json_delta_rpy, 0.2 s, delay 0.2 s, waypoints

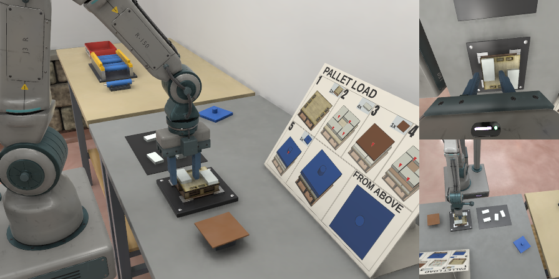R 364 -31 53, 0 1 -100, 100 -1 0, 44. Base. Camera 88 -769 552, 37 81 -46, 91 -42 0

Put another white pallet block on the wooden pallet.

{"arm": {"position": {"x": 14.4, "y": 43.8, "z": 29.2}, "rotation": {"roll": -0.4, "pitch": -0.2, "yaw": 0.4}}, "base": {"forward": 0.0, "left": 0.0, "turn_left": -0.1}}
